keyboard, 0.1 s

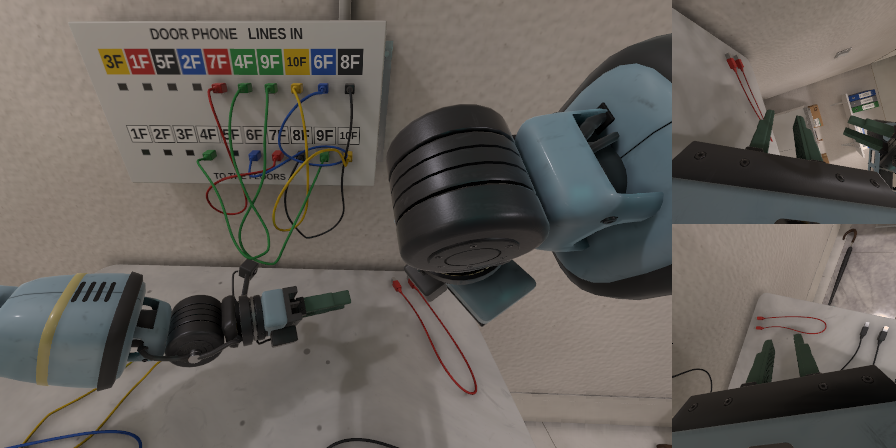R 143 226 250, 37 77 52, 50 31 -81, 28. L 5 339 324, 94 9 34, 25 -83 -50, 28. Base. Head 2 31. Camera 1207, 0 51 86, 100 0 0

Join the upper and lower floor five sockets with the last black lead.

R> f16 s10 k1 e4 l1 L> f7 w1 i3 e2 j2
